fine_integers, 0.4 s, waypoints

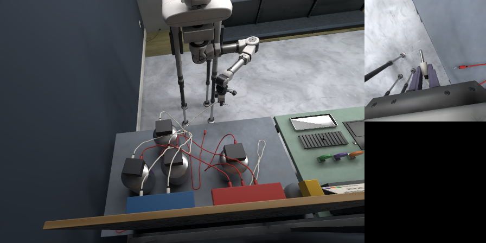R 545 122 907, 3 8 -100, 97 -25 1, 15. Base. Camera 1307 -138 1910, -54 -3 -84, 8 99 -9
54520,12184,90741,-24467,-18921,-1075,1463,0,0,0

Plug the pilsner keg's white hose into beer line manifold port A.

54067,13146,91115,-24468,-18921,-1074,44,1,-7,0
